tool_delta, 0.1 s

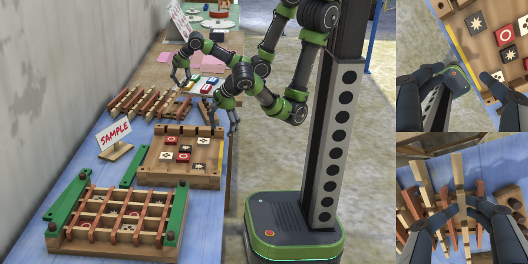R -79 810 2032, -1 100 -6, 97 0 -24, 6, tips 0 -12 143, 12 11 146, -12 12 147. L 95 744 1428, -3 100 -2, -79 -1 61, 59, tips 0 39 146, 12 -38 147, -12 -38 147. Base. Camera 914, 0 47 88, 100 -1 0

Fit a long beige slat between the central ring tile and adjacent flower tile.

R497501497500500500494t500528483i500476488m500474487 L500500500500500500501t500500500i500499500m500499500 B500500500
